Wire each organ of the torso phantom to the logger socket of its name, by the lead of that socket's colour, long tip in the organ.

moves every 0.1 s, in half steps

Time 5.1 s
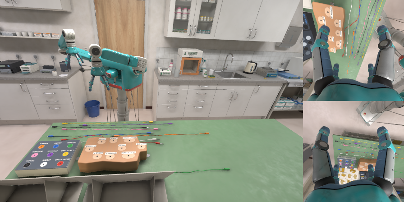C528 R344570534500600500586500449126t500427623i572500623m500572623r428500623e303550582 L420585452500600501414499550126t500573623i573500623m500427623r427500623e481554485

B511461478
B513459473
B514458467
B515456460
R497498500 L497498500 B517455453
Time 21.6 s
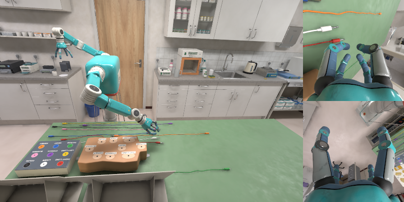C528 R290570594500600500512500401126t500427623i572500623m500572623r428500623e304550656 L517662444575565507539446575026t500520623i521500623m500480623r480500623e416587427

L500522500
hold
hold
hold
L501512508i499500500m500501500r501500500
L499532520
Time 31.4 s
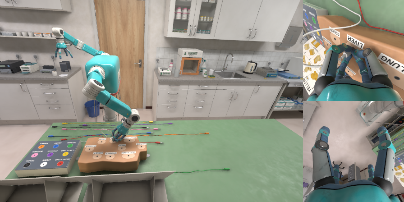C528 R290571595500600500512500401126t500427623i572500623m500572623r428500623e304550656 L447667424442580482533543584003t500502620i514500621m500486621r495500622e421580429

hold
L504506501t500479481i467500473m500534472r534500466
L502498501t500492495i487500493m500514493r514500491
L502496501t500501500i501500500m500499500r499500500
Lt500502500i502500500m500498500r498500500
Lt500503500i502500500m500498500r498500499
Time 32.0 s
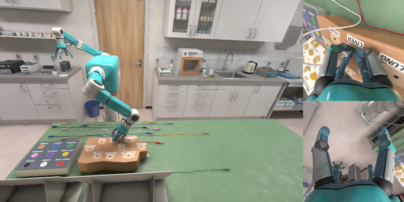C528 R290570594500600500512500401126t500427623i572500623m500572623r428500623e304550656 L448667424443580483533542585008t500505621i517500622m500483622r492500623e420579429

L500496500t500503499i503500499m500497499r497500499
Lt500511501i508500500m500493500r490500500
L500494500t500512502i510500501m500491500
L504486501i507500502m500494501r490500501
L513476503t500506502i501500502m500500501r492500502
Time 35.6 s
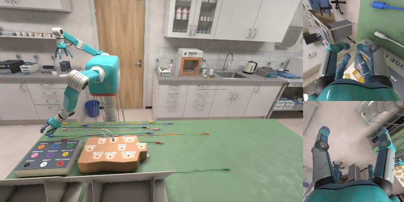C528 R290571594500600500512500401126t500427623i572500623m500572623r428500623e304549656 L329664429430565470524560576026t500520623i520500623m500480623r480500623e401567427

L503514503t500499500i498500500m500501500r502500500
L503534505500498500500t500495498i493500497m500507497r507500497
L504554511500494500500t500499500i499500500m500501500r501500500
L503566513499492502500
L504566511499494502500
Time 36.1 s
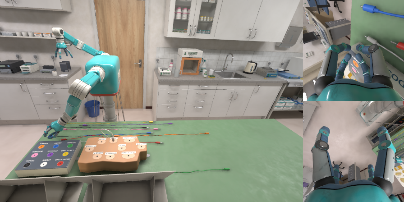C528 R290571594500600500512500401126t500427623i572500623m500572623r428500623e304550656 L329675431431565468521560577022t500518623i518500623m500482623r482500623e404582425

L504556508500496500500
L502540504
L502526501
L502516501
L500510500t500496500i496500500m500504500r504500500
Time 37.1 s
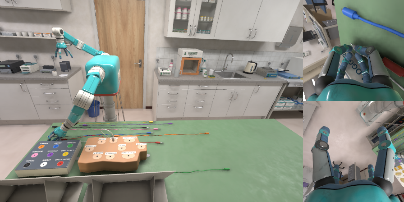C528 R290570594500600500512500401126t500427623i572500623m500572623r428500623e304550656 L330687433432565467520560577012t500513624i512500624m500488624r486500625e405596426

Lt500500499i494500499m500506499r508500498
Li494500499m500506499r509500498
Li494500499m500506499r509500498
Lt500496499i498500499m500502499r505500498
Lt500482491i479500485m500520485r523500484
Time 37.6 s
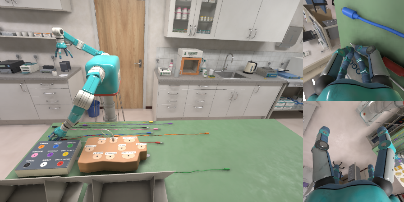C528 R290571594500600500512500401126t500427623i572500623m500572623r428500623e304550656 L330687433432565467520560577008t500514624i507500624m500492624r490500625e405595426

Lt500471479i465500465m500535466r538500464
Lt500464468i460500450m500540451r544500447
Lt500463467i462500452
Lt500467470i463500455m500539454r538500454
Lt500472474m500539453r538500454
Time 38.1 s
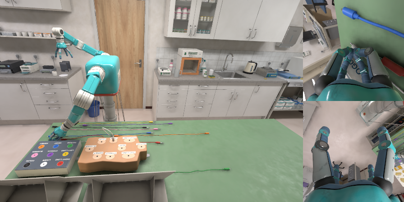C528 R290571594500600500512500401126t500427623i572500623m500572623r428500623e304550656 L330687433432565467520560577000t500506620i503500621m500494622r496500621e405595426

Lt500502503i500500503m500502502r501500502
Lt500501503m500503502r502500502
Lt500499502
Lt500494500i497500499m500506498
Lt500493497i491500495m500511494r506500496
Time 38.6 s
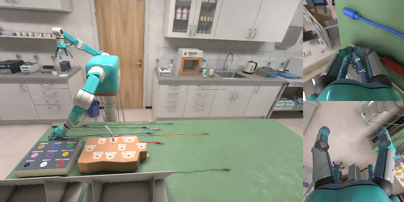C528 R290570595500600500512500401126t500427623i572500623m500572623r428500623e304550656 L330687433432565467520561577005t500510625i507500625m500491626r496500624e405595426

Lt500480486i471500478m500531477r526500480
Lt500469473i459500457m500543455r539500459
Lt500465466i456500444m500546442r542500446
Lt500472475i462500458m500540456r536500460
L502498501t500490491i483500484m500519483r515500485
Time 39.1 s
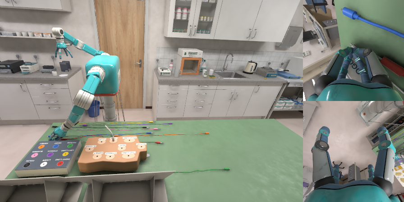C528 R290571594500600500512500401126t500427623i572500623m500572623r428500623e304550656 L330687433432565467520560577000t500506623i504500624m500494625r497500623e405595426

L498496499t500509499i509500498m500493497r490500499
L497494495t500512501i514500500m500488499r485500501
L495496496
L498500499
L500504500
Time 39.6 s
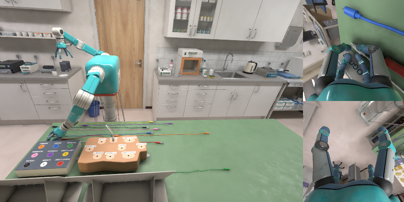C528 R290571594500600500512500401126t500427623i572500623m500572623r428500623e304550656 L329687432432565467520560577022t500518623i517500623m500483623r483500623e405595426

L501508498t500497500i498500500m500502500r502500500
L502508501t500494500i495500500m500505500r505500500
Lt500501500
L503504500t500502500i495500500m500505500r503500500
Li495500500m500505500r501500499
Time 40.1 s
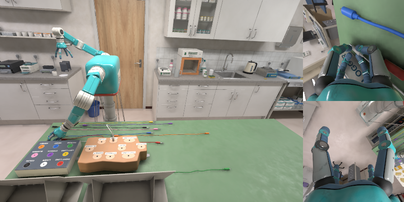C528 R290570594500600500512500401126t500427623i572500623m500572623r428500623e304549656 L329688432432565467520561577016t500515623i514500623m500486623r483500624e405597426

Li495500500m500505500
Li495500500m500506500
Li494500500m500506500
Li494500500m500506500
Lt500498500i494500497m500506497r506500498
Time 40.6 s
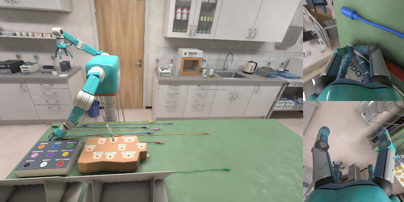C528 R290571594500600500512500401126t500427623i572500623m500572623r428500623e304550656 L329689432432565467520561577010t500515622i508500624m500492624r483500623e405597426

Lt500484491i475500480m500526480r526500484
Lt500473480i462500460m500538459r539500466
Lt500469473i460500449m500540449r543500456
Lt500471475i460500451m500538452r541500458
Lm500537453
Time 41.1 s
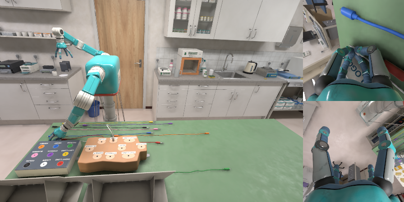C528 R290571594500600500512500401126t500427623i572500623m500572623r428500623e304550656 L329689432432565467520561577001t500512621i505500622m500497621r487500622e405597426

hold
hold
L506496499
L506488499
L506476499
L506466502
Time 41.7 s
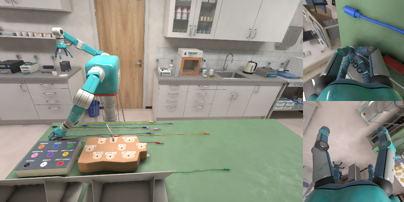C528 R290571594500600500512500401126t500427623i572500623m500572623r428500623e304550656 L330687432432565467520560577001t500512621i505500622m500497621r487500622e405594426

L506464502
L506468502
L504480501
hold
hold
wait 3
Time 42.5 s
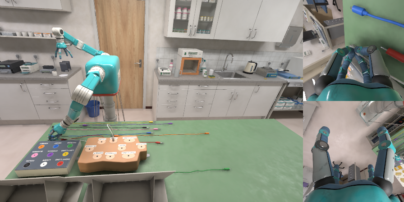C528 R290571594500600500512500401126t500427623i572500623m500572623r428500623e304550656 L331680432432565467520560577001t500512621i505500622m500497621r487500622e405588425

L504480501497506497500
L509460502491512495500
L513442500479522490500
L517430496469534487500
L516426487461540481500
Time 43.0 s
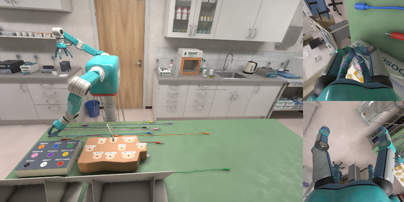C528 R290571594500600500512500401126t500427623i572500623m500572623r428500623e304550656 L333671432431565468533567567001t500512621i505500622m500497621r487500622e403573426

L512430479455542478500
L509438468451540477500
L506448458450538476500
L504458449450538476500
L503466440450538476500
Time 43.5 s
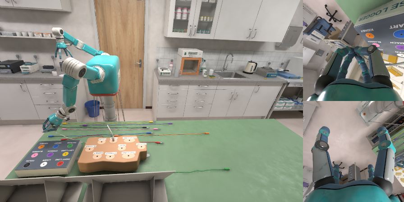C528 R290571594500600500512500401126t500427623i572500623m500572623r428500623e304550656 L335654422433566465567573509001t500512621i505500622m500497621r487500622e398551433

L498474433451536475500
L495480428451536475500
L495486425450536476500
L496492421451534477500
L496494418451534477500
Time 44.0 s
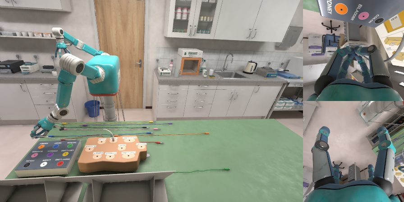C528 R290571594500600500512500401126t500427623i572500623m500572623r428500623e304550656 L334649401435564458576547455001t500512621i505500622m500497621r487500622e395547435

L496492418451534475500
L501490418449532473500
L508490418451532472500
L522490430454530464500
L535486446459528458500
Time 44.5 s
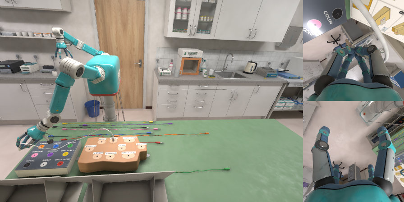C528 R290571594500600500512500401126t500427623i572500623m500572623r428500623e304550656 L335648381437560451564504423001t500512621i505500622m500497621r487500622e395552433

L544486472466528451500
L551490495471528447500
L557496513478528445500
L564506523484528445500
L563536524495522459500
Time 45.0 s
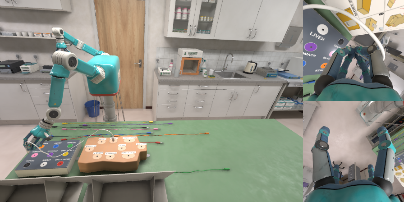C528 R290571594500600500512500401126t500427623i572500623m500572623r428500623e304549656 L349646377455573448530457415001t500512621i505500622m500497621r487500622e383542440

L554564519505514478500
L535572511512500502500
L515562504515488520500
L504542501513486522500
L500526500510490516500
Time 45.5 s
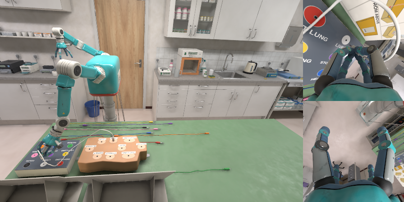C528 R290570594500600500512500401126t500427623i572500623m500572623r428500623e304550656 L359662381458579455525462411001t500512621i505500622m500497621r487500622e392554432

L500510500505494509500
L500502500
hold
hold
L507504495
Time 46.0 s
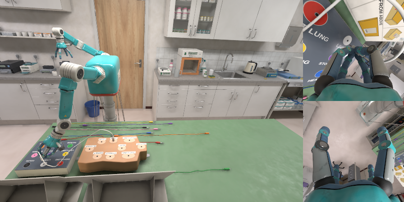C528 R290571594500600500512500401126t500427623i572500623m500572623r428500623e304550656 L358665381455577456530466411001t500512621i505500622m500497621r487500622e395556431

L511512493497500500500
L507514495
L501508498
L497504500
L496502499
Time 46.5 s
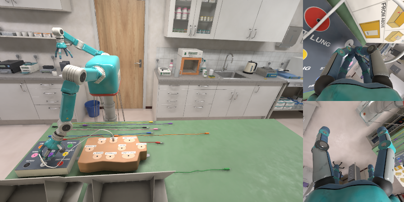C528 R290570594500600500512500401126t500427623i572500623m500572623r428500623e304550656 L359668380455577455530465411001t500512621i505500622m500497621r487500622e398560429

L496504499
L497504500
L497502500
L500502500
hold
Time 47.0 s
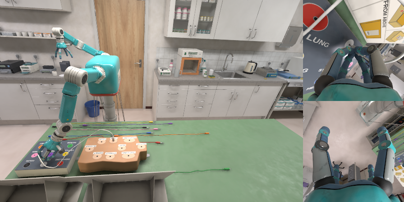C528 R290570594500600500512500401126t500427623i572500623m500572623r428500623e304549656 L358669380455577455530465411001t500512621i505500622m500497621r487500622e400562429

L500504500
hold
L500500500
hold
hold
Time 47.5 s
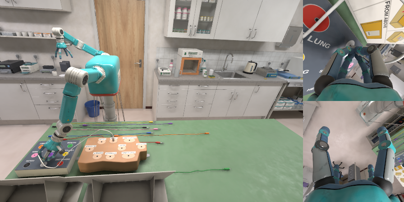C528 R290571594500600500512500401126t500427623i572500623m500572623r428500623e304550656 L358670380455577455530465411001t500512621i505500622m500497621r487500622e401563429

L500504500
L502510501
L502514501
L502516501
L502518501
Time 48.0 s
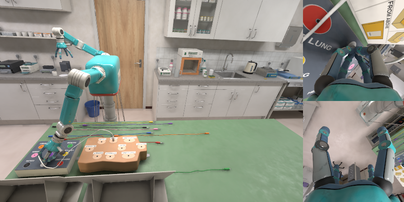C528 R290570595500600500512500401126t500427623i572500623m500572623r428500623e304549656 L359672380455577455530465411001t500512621i505500622m500497621r487500622e404566428

L503518500
L503516500
hold
hold
L503506500t500472476i461500453m500537455r540500459
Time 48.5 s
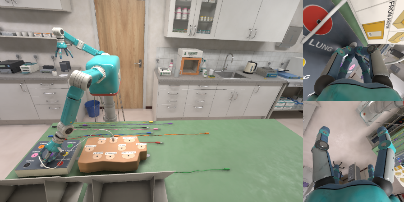C528 R291570595500600500512500401126t500427623i572500623m500572623r428500623e304550656 L359673380454576454530464412001t500512621i505500622m500497621r487500622e405567428

L502500501t500478484i469500469m500529470r533500472
L502498501t500494496i492500491m500506492r513500492
Lt500506502i512500501m500485502r496500501
L502498501t500508503i513500502m500483503r493500502
L501496498t500507502r493500501
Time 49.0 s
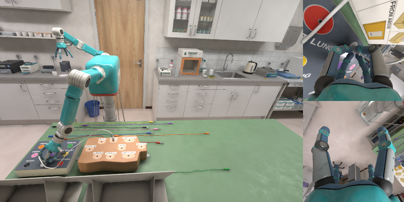C528 R290570594500600500512500401126t500427623i572500623m500572623r428500623e304550656 L359673380455577455530466411015t500517622i513500622m500489621r483500623e404566428

Lt500506502i507500501r494500501
L503494500t500502500r498500500
L507488504t500499500i504500501
L511480509m500499500r501500500
L513466516i501500500
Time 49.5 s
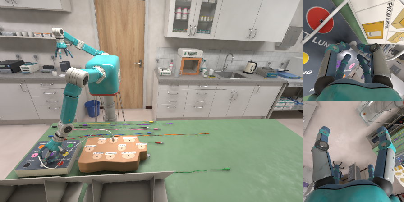C528 R290570594500600500512500401126t500427623i572500623m500572623r428500623e304549656 L360670381455577455530465411027t500521623i520500623m500481623r479500623e400562429

L519452521r501500500
L525432523503500500500
L532414521
L544412503
L558424478
